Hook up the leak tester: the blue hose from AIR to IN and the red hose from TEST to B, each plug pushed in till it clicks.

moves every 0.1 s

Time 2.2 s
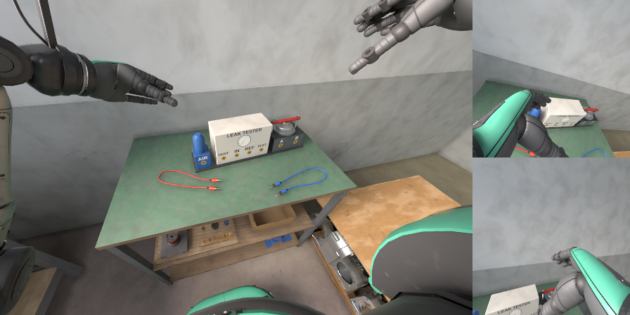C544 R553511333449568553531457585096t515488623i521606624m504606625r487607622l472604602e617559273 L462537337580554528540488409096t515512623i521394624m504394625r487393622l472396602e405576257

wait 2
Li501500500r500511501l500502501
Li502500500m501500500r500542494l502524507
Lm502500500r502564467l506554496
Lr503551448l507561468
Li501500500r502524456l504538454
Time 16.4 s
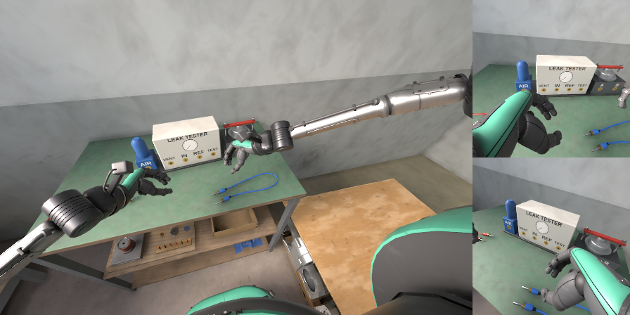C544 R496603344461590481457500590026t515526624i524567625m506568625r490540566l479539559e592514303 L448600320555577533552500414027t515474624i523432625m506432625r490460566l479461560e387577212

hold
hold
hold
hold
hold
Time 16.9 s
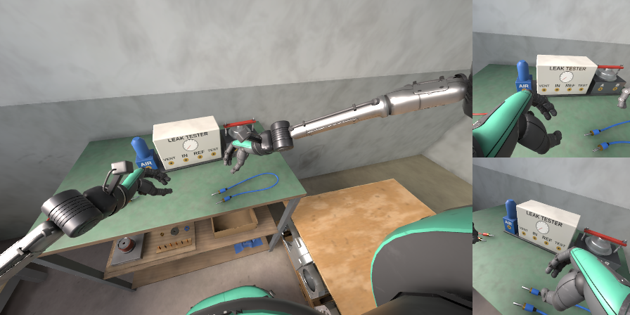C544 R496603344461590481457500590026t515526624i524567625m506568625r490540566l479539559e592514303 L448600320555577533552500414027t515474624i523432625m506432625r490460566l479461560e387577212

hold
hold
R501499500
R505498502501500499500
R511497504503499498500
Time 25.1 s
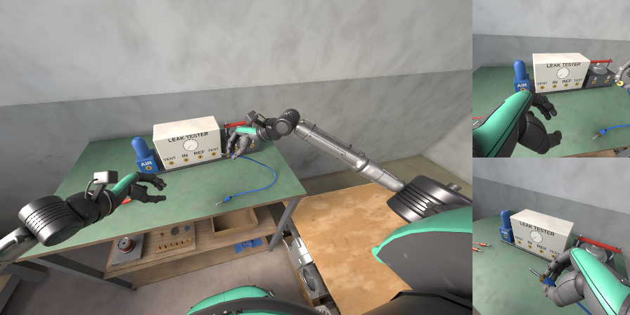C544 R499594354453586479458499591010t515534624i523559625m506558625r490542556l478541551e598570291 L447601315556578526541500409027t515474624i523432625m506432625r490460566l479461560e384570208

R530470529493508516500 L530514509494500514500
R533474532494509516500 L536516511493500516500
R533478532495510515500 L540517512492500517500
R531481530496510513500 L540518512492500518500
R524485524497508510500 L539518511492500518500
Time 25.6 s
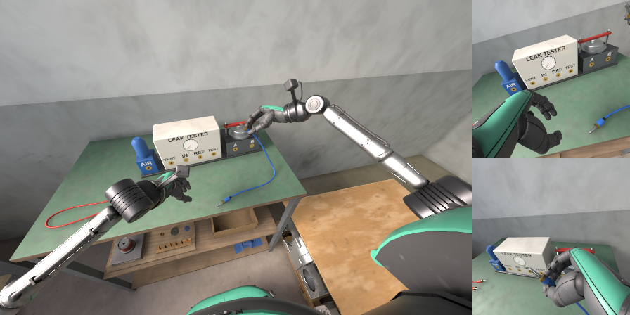C544 R514580370428567481474499596010t515534624i523559625m506558625r490543556l478541551e603567288 L464610320532594514541500409027t515474624i523432625m506432625r490460566l479461560e400588231

R517489517498505507500 L538518511493500518500
R508494509499503504500 L535519510493500517500e540505543
L530519509494500515500e536501535
L519521505496500509500e524501518
L508522501498500504500
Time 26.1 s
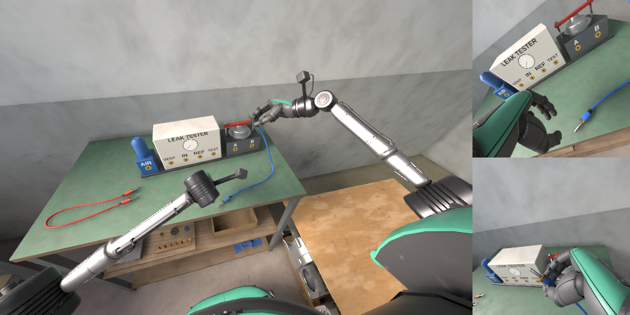C544 R519577375423562483479500598010t515534624i523559625m506558625r490543556l478541551e602568287 L479621325505600502541500409027t515474624i523432625m506432625r490460566l479461560e419591251

L501516499
hold
hold
hold
L506503504500495500500
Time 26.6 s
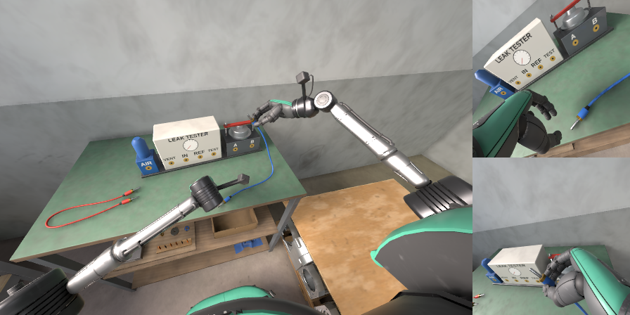C544 R519577375423562483479500598010t515534624i523559625m506558625r490543556l478541551e603568288 L480625325504600502541500409027t515474624i523432625m506432625r490460566l479461560e420592250

L513507507500490500500
L520511510500486500500
L523513512500484500500
L522513512501484500500
L519512510501486500500
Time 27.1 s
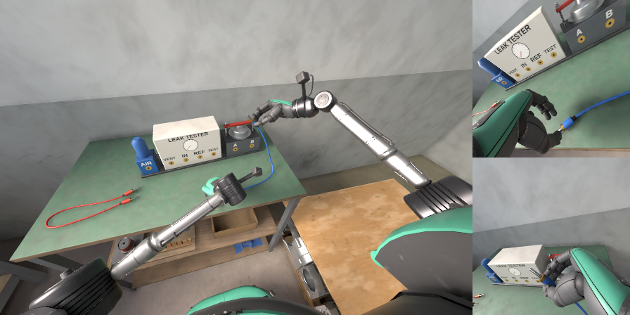C544 R519577375423562483479500598010t515534624i523559625m506558625r490543556l478541551e603568288 L488630330504600503559500420027t515474624i523432625m506432625r490460566l479461560e436594255

L513513506500491500500
L506515503500495500500
L502516501
L501515501e500500500
L500509500
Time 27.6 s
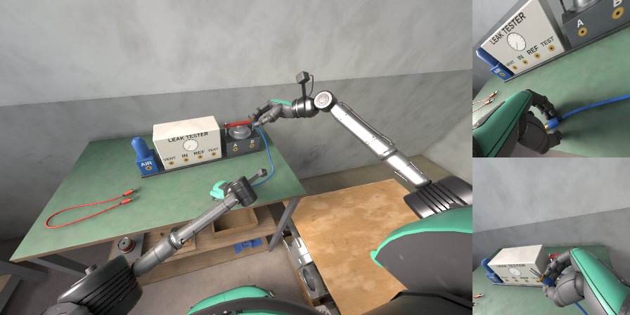C544 R519577375423562483479500598010t515534624i523559625m506558625r490543556l478541551e603568288 L493638333504600504569500427027t514474624i523432625m506432624r490460566l479461560e443594257

Lt501499500
Lt501491498i500504499m500503499r500500498l500500499
Lt502483496i499508498m499507498r500500497l500500497
Lt503478493i499510497m499509497l501500497
L497501499t502483495i499507498r500500497
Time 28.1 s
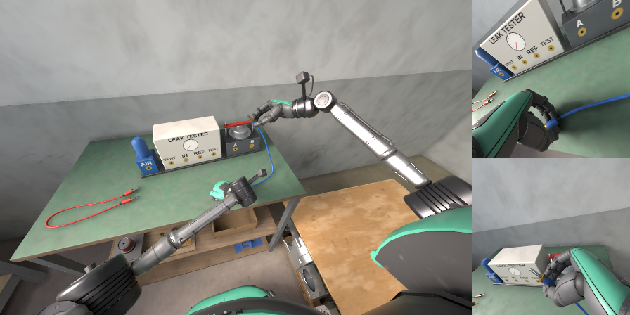C544 R519577375423562483479500598010t515534624i523559625m506558625r490543556l478541551e603568288 L493638333504600504569500427011t516463621i523438624m506437623r490460564l479461557e443594257

L497498497t501493498i499505499m500504499r500500497l501499497
Lt500494499m500504500
L500500499t500493498i500506499r500500497l500500498
L500501500t501491498i500506499m500505499r500499497l500500498
Lt501490497l500500498
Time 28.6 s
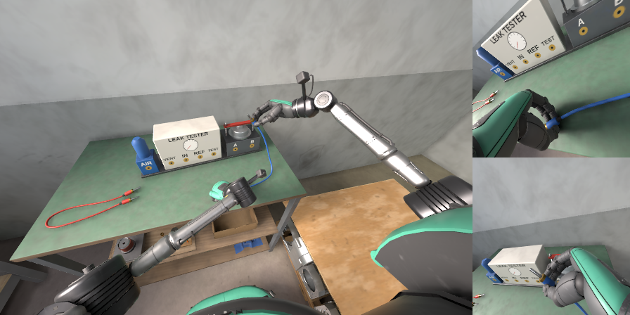C544 R519577375423562483479500598010t515534624i523559625m506558625r490543556l478541551e603568288 L492638332504600504569500427011t515464622i523438624m506438624r490460560l479461554e442594257

Li499506499m500505499r500499497l500499498
Lt501489497m500505499
Li499506498r500499498l500499499
Lt501488496i499507498m500506498l500499499
R500499500 L500499500
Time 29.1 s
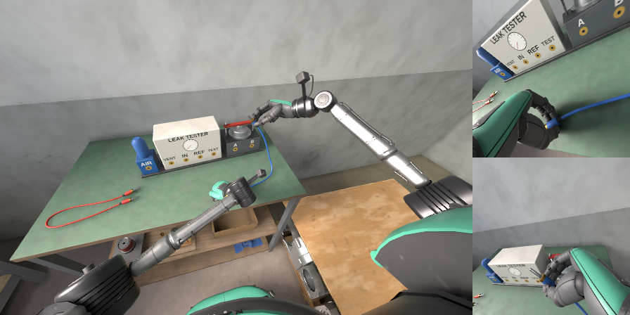C544 R519577375423562483479500598010t515534624i523559625m506558625r490543556l478541551e603568288 L492638332503600504569500427010t515464623i523439625m506439624r490459557l478459551e442594257

R500496500 L500490500t501487496r499498499
R500493500 L500479499
R500493499 L499471498502500498500
R500493499500502500500 L496467496504500496500
R500493499500504500500 L492460493507500492500
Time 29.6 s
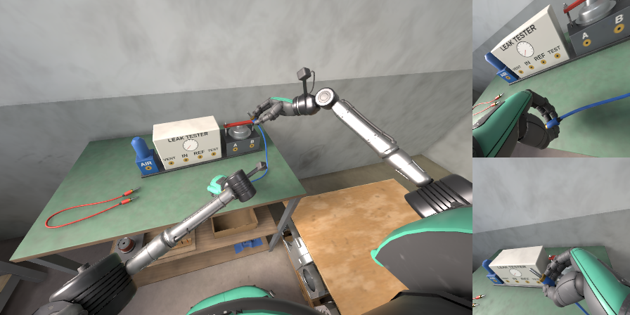C544 R519574375423562484480500598010t515534624i523559625m506558625r490543556l478541551e603567288 L492627331506600507569500427010t515464623i523439625m506439624r490457556l478459551e440593257

R500492499500505500500 L489454490509500489500e476502492
R500493498500506500500 L488450489511500488500e474501491
R500493498500507500500 L488449491512500488500e477500491
R501493496500508500500 L488450496512502487500
R501493495500510501500t499515495i499494498m500491496 L489451502512503487500
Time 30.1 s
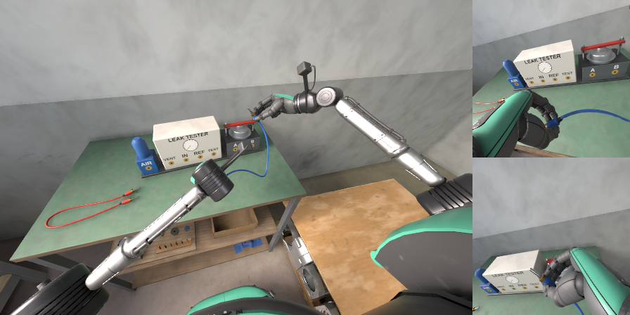C544 R519570374422562493491500600010t515534624i523559625m506558625r490543556l478541551e606564286 L487601328528593526568500427010t515464623i523439625m506439624r490457556l478459551e428594252

R502494492500512501500 L490452510511504487500
R503494490500514502500 L492454517511506487500
R504495488500515502500 L492458526510508487500e489492505
R503495486500517502500 L493461532510509487500e490491508
R503495485500517503500 L494464534509509488500
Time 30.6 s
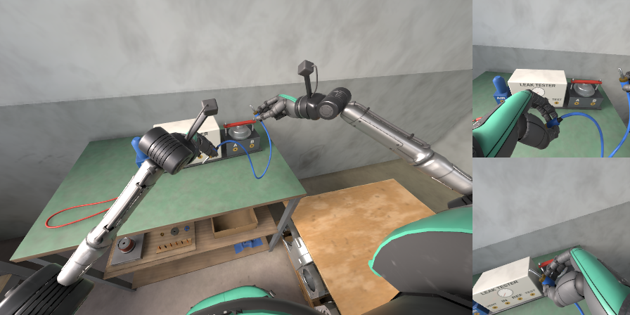C544 R520568370421560512514499599010t514534624i523559625m506558625r490543556l478541551e613560280 L483580337549579537560500420010t515464623i523439625m506439624r490457556l478459551e422591253

R503496486500516503500e507496490 L495468533508509489500
R502496489500513502500 L496475527506507490500
R502497493501509502500 L497483519504505493500
R501499496500505501500 L499492510502502496500
L500496504
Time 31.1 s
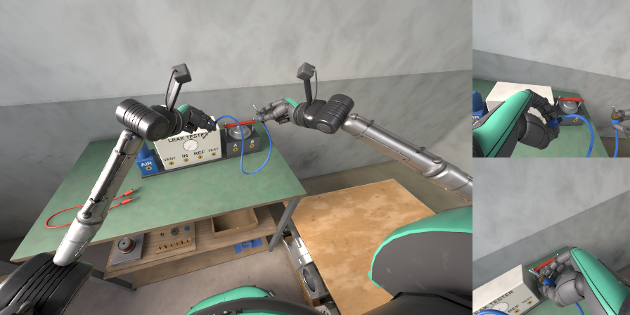C544 R522566365424557531537500593010t514534624i523559625m506558625r490543556l478541551e615560276 L482566351566565537549500413010t515464623i523439625m506439624r490457556l478459551e422588257

hold
L500500500501500500500
hold
hold
L500500499
hold
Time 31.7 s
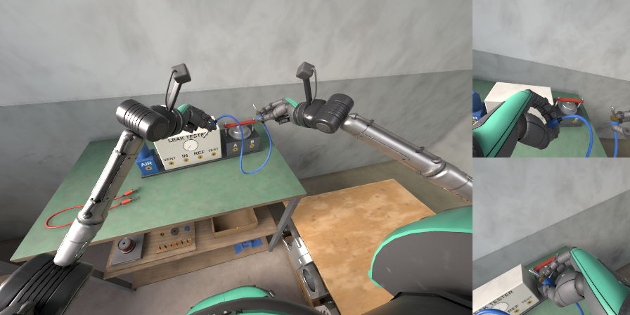C544 R522566365424557531537500593010t514534624i523559625m506558625r490543556l478541551e615560277 L482566351566565538549501413010t515464623i523439625m506439624r490457556l478459551e422588257

B500506500
Rt501515495i499495498m499490495 B501516500
B503528499
B504538499
B504547499
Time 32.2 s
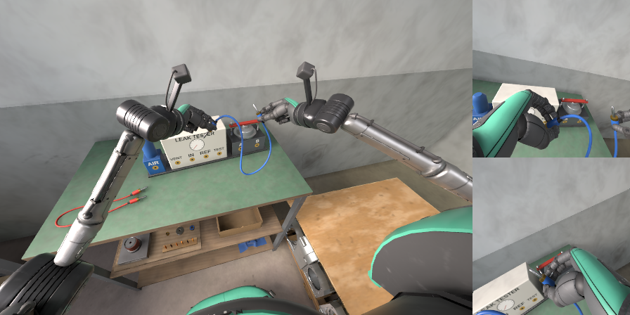C544 R522566365423556531537500593010t514534624i523559625m506558625r490543556l478541551e614560276 L482566351566565538549501413010t515464623i523439625m506439624r490457556l478459551e421588257

B504555500
B505560499
B506562499
B506563499
B505562500
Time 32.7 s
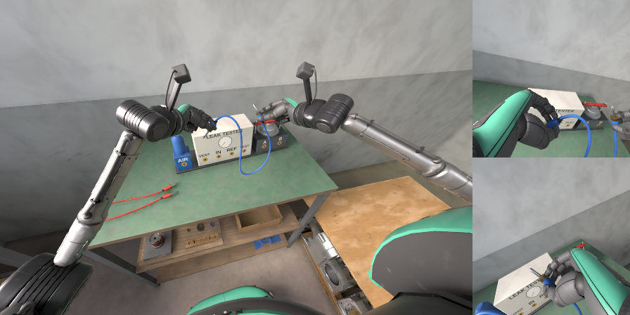C544 R522566365424557531537500593010t514534624i523559625m506558625r490543556l478541551e615560277 L482566351566565538549501413010t515464623i523439625m506439624r490457556l478459551e422588257

B505559499
B505552499
B504545499
B503535500
B502525500
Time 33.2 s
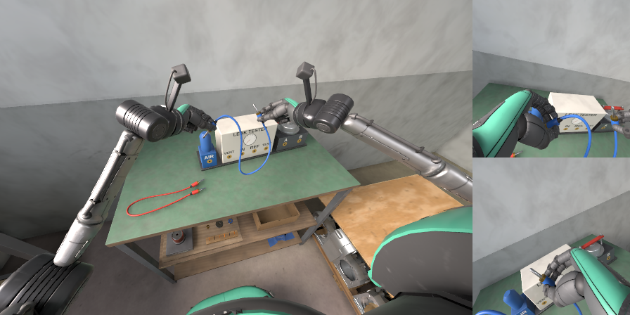C544 R522566365424557531537500593010t514534624i523559625m506558625r490543556l478541551e614560276 L482566351566564538549500413010t515464623i523439625m506439624r490457556l478459551e421588257

B501513500
hold
hold
hold
hold
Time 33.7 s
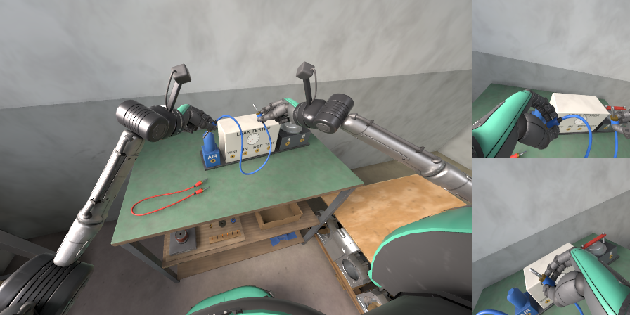C544 R522566365424557531537500593010t514534624i523559625m506558625r490543556l478541551e614560277 L482566351566565538549501413010t515464623i523439625m506439624r490457556l478459551e421588257

hold
hold
hold
hold
hold
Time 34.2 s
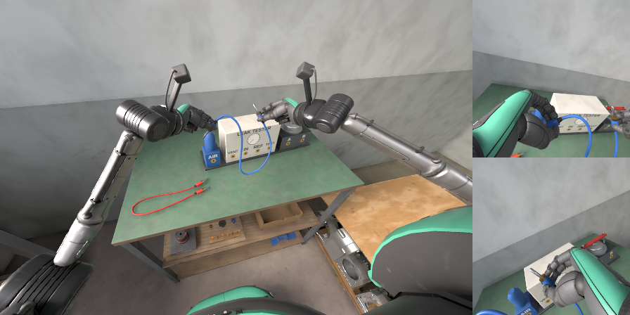C544 R522566365424557531537500593010t514534624i523559625m506558625r490543556l478541551e615560277 L482566351566565538549501413010t515464623i523439625m506439624r490457556l478459551e422588257

Lt502486495m500507498
hold
R499501500 L499501500
R500510500498503499500 L500509500499503503500
R500520500495506497500 L501520501498507506500
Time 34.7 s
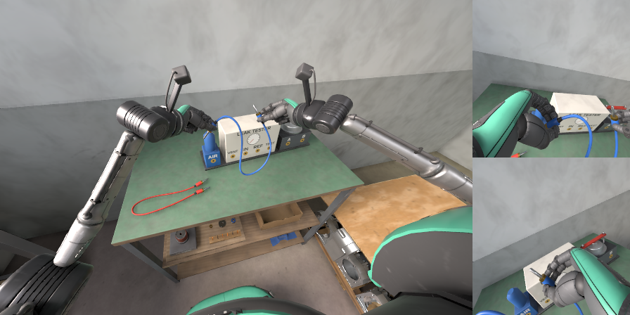C544 R522567365425558531539501592010t514534624i523559625m506558625r490543556l478541551e614561277 L482567351566566537548501412010t515464623i523439625m507439625r490457556l478459551e421588256

R500530501493508496500 L502530502497510509500
R500537502491510495500 L502537503497512511500
R499541502490511495500 L502540503497514513500
R499541502490511495500 L501541503498514513500
R499539502490511496500 L502540503499513513500
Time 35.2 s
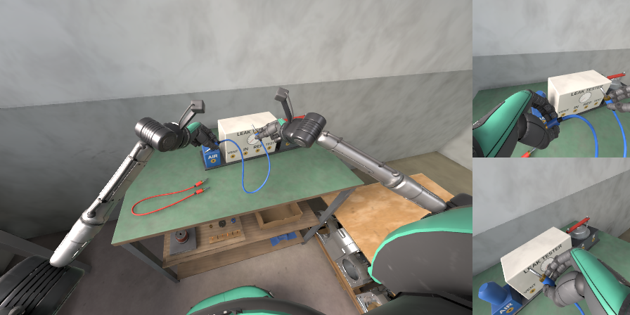C544 R522587366436569533554511583010t514534624i523559625m506558625r490543556l478541551e606572280 L482587352557580519527504404010t515464623i523439625m507439625r490457556l478459551e418587255

R500538502489511496500e482515509 L502539503499513513500
R500536503489510497500 L502537503500513513500
R499533504489509497500 L501536504501514513500
R499531505489509498500 L501534505501514512500
R499527505490509499500t500515495i500496499 L500533505502514512500
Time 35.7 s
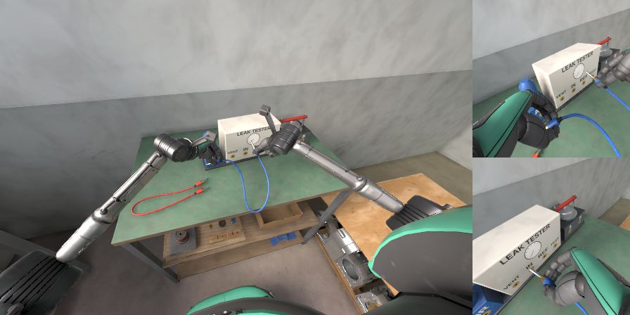C544 R522606367445578529569522569010t514534624i523559625m506558625r490543556l478541551e596579284 L483607353539592506501507400010t516464623i523439625m507439625r490457556l478459551e418586257

R499524505490508499500 L500531505503513512500
R498522506490508500500 L500529506504513512500
R498520506489508501500 L500528507504514512500
R498518506489507501500 L499528507505514511500i500506499m499507497e501494507
R498517507490506501500 L498526507505513510500
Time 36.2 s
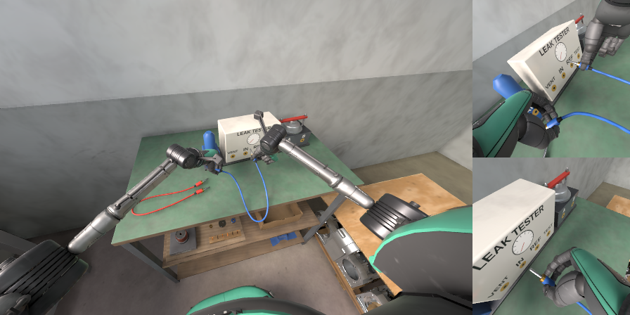C544 R521618370449583521578534553010t514534624i524560625m506558625r490543556l478541551e587584288 L482624357520598505473510404010t516464623i523439625m506439625r490457556l478459551e419583260

R498517507492506501500 L498525506505512509500
R498518506494505501500 L499523505504509507500
R498519505496503501500 L499523505503506504500
R498519505e494501502 L498522505
R499518505 L499519504
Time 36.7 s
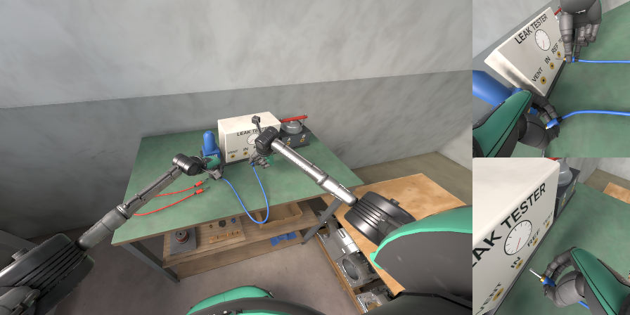C544 R520629373449584516581540543010t514534624i524560625m506558625r490543556l478541551e580585290 L480637360510599508458512410010t516464623i524439626m506439625r490457556l478459551e422583262

R499511503 L499511502
hold
L499505500500500501500
Lt501488495i498508497
hold
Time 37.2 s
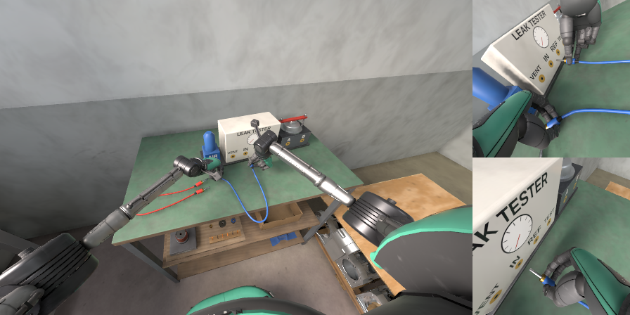C544 R520631374449584517581540543010t514534624i524560625m506558625r490543556l478541551e579586291 L480638361510599509458512410010t517463623i524439626m506439625r490457556l478459551e423583263

hold
R500500501
R500500502
hold
R500500501
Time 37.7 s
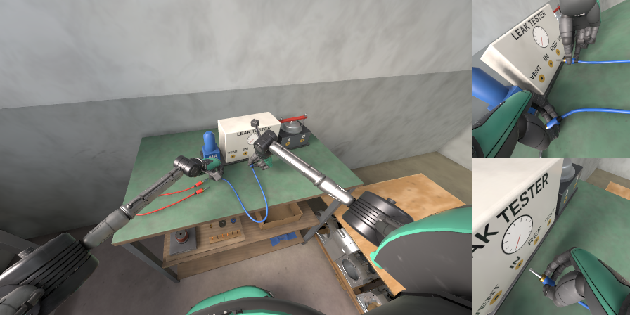C544 R520631374449584517581540543010t514534624i524560625m506558625r490543556l478541551e579586291 L480638361510599509458512410010t517464622i523439625m506439625r490457556l478459551e423583263

Lt500488497i499507498
hold
R500500501498500499500 Lt500494498i500504499m500504498
R500499501495500498500 Lt500500499i500501500m500501500
R499498501491499496500 Lt500501500i500499500m500499500
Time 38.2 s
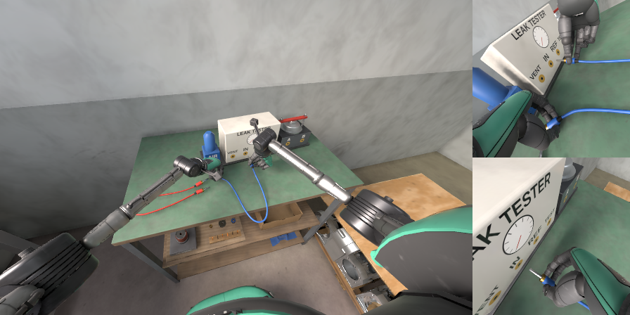C544 R520631374450586514581540542010t514534624i524560625m506558625r490543556l478541551e578585292 L480638361510599509458512410011t517464622i524438626m506439625r490457556l478459551e423583263

R498497502487499495500 Lt500502500i500498500m500498500
R498497502485499494500 L499498499t500503500i500498499m500498499
R498497502485499494500 L499487499t500504500i500498499m500498499
R498497501487499496500 L496478497499498498500t500505501i499497500m500497500
R498497500491499497500 L489477492497495495500t499504501i500497500r500502502l500501502
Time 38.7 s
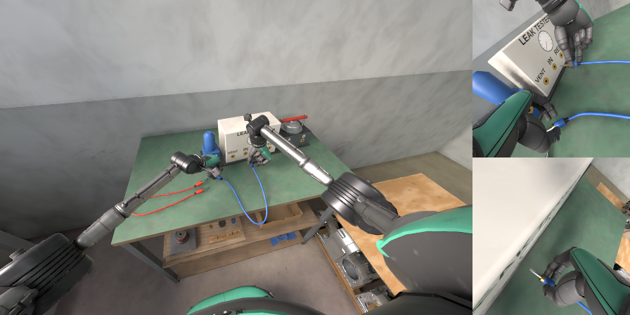C544 R519630373459590490584542533010t514534624i524560625m506558625r490543556l478541551e568580299 L479633360511599508460512409020t517469623i523434625m506434625r490457556l478459551e421583262

R499498499495499498500 L482483485494492493500t499504502m500498501r500501504l500501503
R500499499 L476488480493489492500t499504501r501503504l501503504
L472490476494486493500t499503501m500499500r500501506l501501505
L469491473494484496500m500499500r500500504
L469491473495484498500r500500504
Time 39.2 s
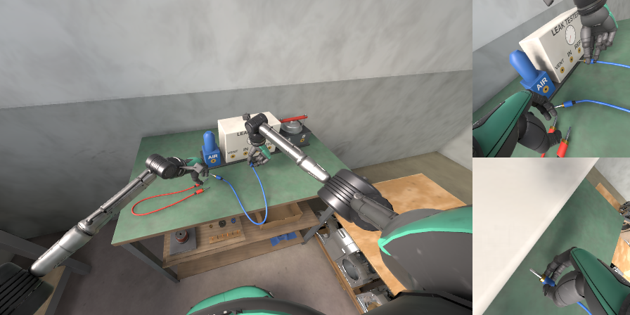C544 R519630373460591487585542532010t514534624i524560625m506558625r490543556l478541551e566579301 L466627348521598502484505401026t515474624i524433625m506432625r490459563l479461557e409585251

L470492474495485497500t500501500l500500502
L474493477496487497500r500500502e480498478
L480495483496490497500r500500502e484496483
L488497490497494498500l501500501
L495498496499497499500
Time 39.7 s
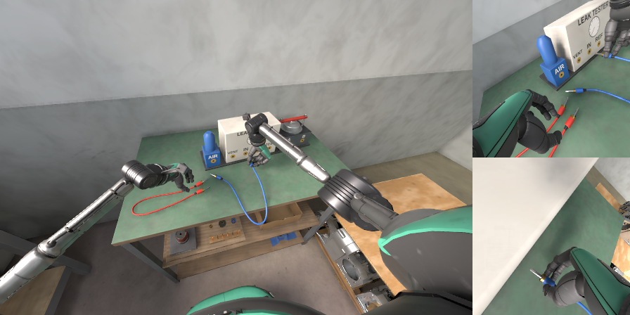C544 R519630373460591487585542532010t514534624i524560625m506558625r490543556l478541551e566579301 L456624339526597501503500400027t515474624i524433625m506432625r490460566l479461559e401584240

hold
L500500500
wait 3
R500499499
hold
hold
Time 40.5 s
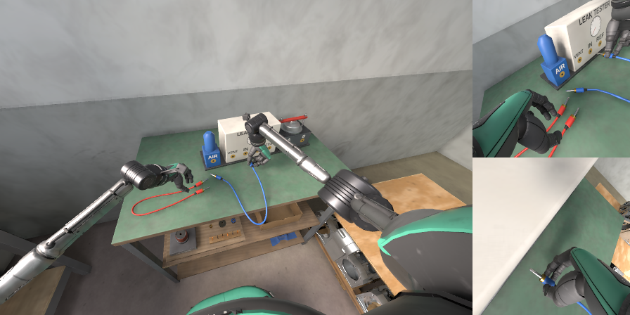C544 R519630373460591487585542533010t514534624i524560625m506558625r490543556l478541551e566579301 L455624339526597501503500400027t515474624i524433625m506432625r490460566l479461559e400584240

hold
R499500504
R498500508500499500500
R497499512500498500500
R498499513
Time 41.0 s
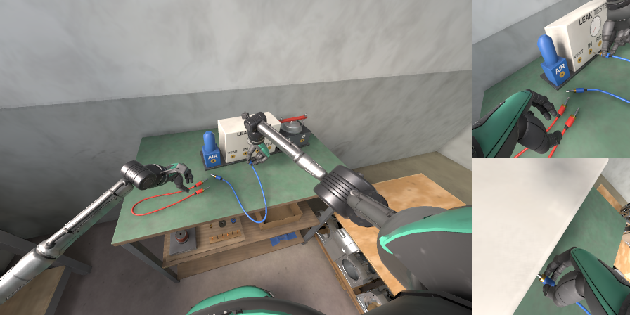C544 R518630377460591486584542534010t514534624i524560625m506558625r490543556l478541551e563577303 L455624339526597501503500400027t515474624i524433625m506432625r490460566l479461559e401584240

R497499512
R496500509
R497500508
R498499507
R498498505
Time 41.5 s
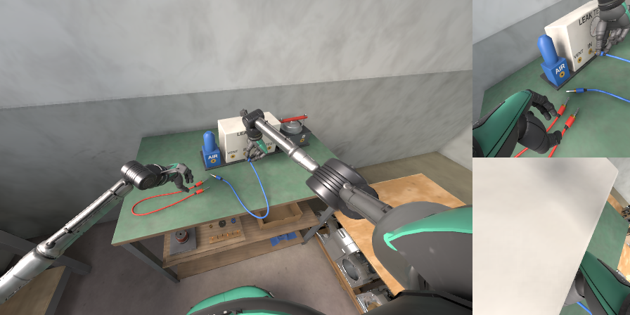C544 R517630381460591486584542534010t514534624i524559625m506558625r490543556l478541551e558574306 L455624339526597501503500400027t515474624i524433625m506432625r490460566l479461559e401584240

R499498503
R498498502
R497500501
R498502501
R499503502
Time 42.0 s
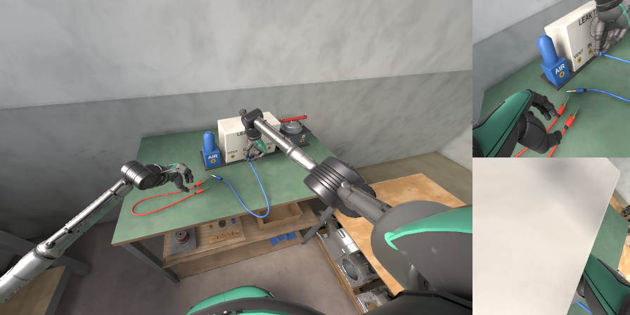C544 R516630382460591486584542534010t514534624i524559625m506558625r490543556l478541551e557573306 L455624339526597501503500400027t515474624i524433625m506432625r490460566l479461559e400584240

R501503503
R503501504
R502498503
R501496503t503515495
R498497504
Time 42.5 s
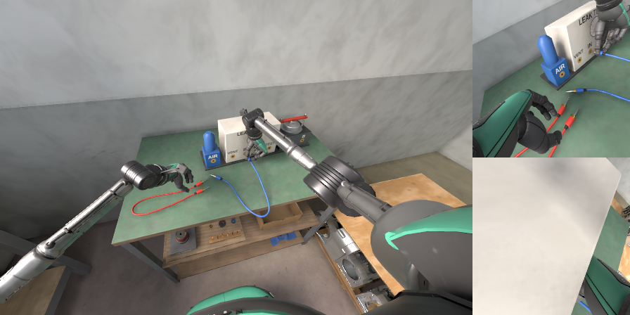C544 R517630383460591486584542534010t512534624i524559625m506558625r490543556l478541551e557573306 L455624339526597501503500400027t515474624i524433625m506432625r490460566l479461559e400584240

R497499505
R496499506t505516495
R496499507
hold
hold
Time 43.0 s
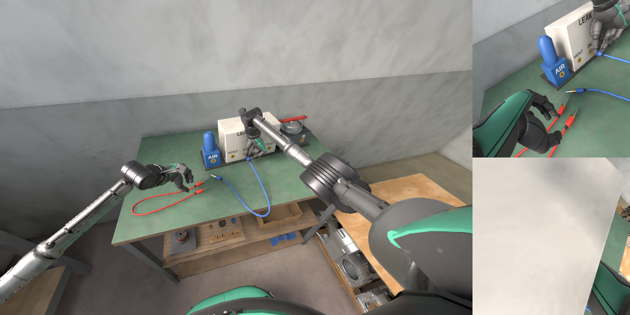C544 R516630384460591486584542534010t512534624i524559625m506558625r490543556l478541551e554571307 L455624339526597501503500400027t515474624i524433625m506432625r490460566l479461559e400584240

R499500502t507516495i499496499m500489495
hold
hold
R499498502
R499497502
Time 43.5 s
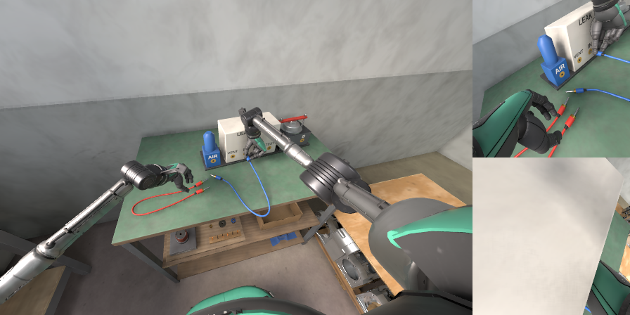C544 R516630384461591486584542534010t512533624i523559625m506558625r490543556l478541551e554571307 L455624339526597501503500400027t515474624i524433625m506432625r490460566l479461559e400584240

R498498502
R496499502
R496501503
R498503504t507516495
R500503505
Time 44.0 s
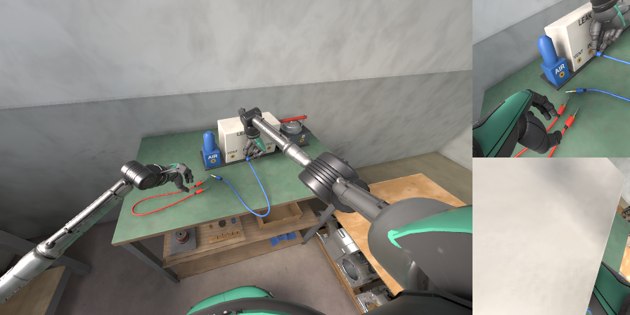C544 R515630385460591486584542534010t513533624i523559625m506557624r490543556l478541551e553571308 L455624339526597501503500400027t515474624i524433625m506432625r490460566l479461559e400584240

R502502505
R502499505
R501497505t508517494m499491495
R499498505
R497500504
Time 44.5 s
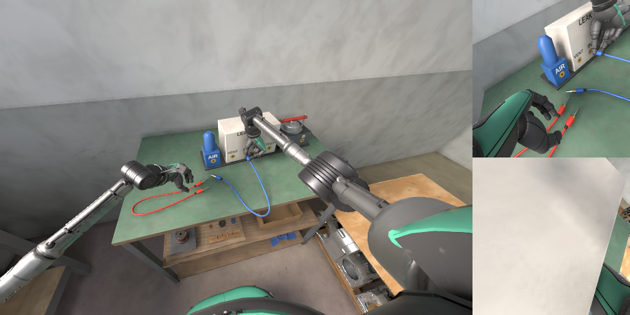C544 R515630385460591486584542534010t513533624i523558625m505557624r490543556l478541551e553570308 L455624339526597501503500400027t515474624i524433625m506432625r490460566l479461559e400584240

hold
hold
hold
R499499503
hold
hold
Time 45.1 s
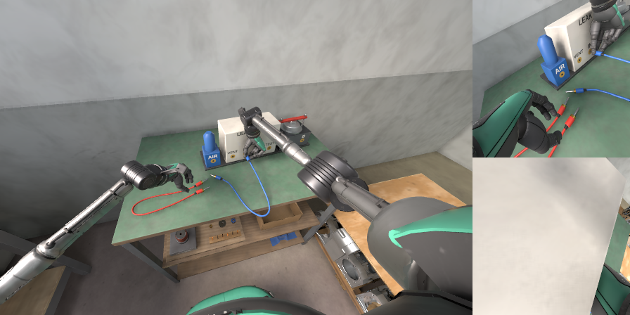C544 R515630385461591486584542534009t514533624i523558625m505558624r490543556l478541551e553570308 L455624339526597501503500400027t515474624i524433625m506432625r490460566l479461559e400584240

R499498504
hold
hold
hold
R499499502t503508498i500499500m500495498
R499500501t499500500i500501500m500499500
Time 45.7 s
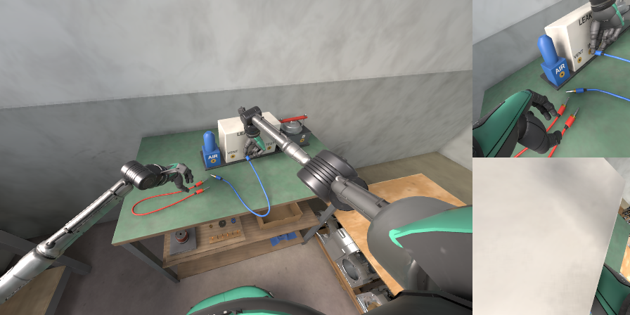C544 R515629386460591486584542534009t515533624i523556624m505558624r490543556l478541551e552570308 L455624339526597501503500400027t515474624i524433625m506432625r490460566l479461559e400584240

R499501500t500499500m500501500
R499501499t500498500i500502500m500501500
R499501499t501498499i500503500m500502499
R499500498t501497500i500504500m500503500
R501500494t500498500m500503500
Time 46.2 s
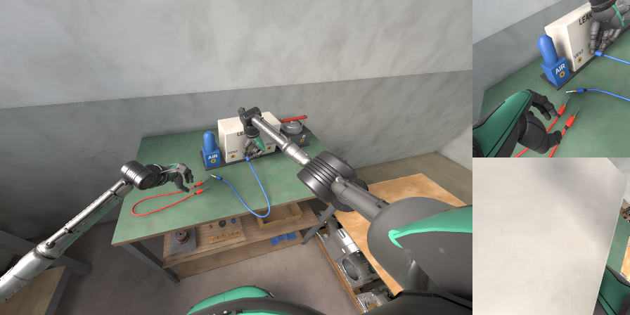C544 R514630385460591486584542534015t515530624i523560624m505561624r490543556l478541551e552571308 L455624339526597501503500400027t515474624i524433625m506432625r490460566l479461559e401584240

R504500488500501500500
R506500484501501501500e522512492
R506500482501501501500e523512491
R506500483500501500500
R504500487500501500500r500500501l500500501
